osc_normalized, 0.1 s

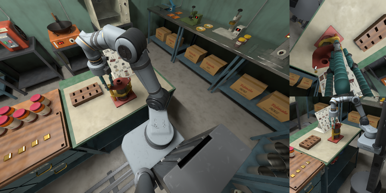R 505 97 225, 0 0 -100, 5 100 0, 39. Base. Camera -1 129 747, 46 -31 -83, -56 -83 0

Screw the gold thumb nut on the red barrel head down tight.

[0.000, 0.000, 0.000, 0.000, 0.000, 0.000, 0.68, 0.000, 0.000, 0.000]
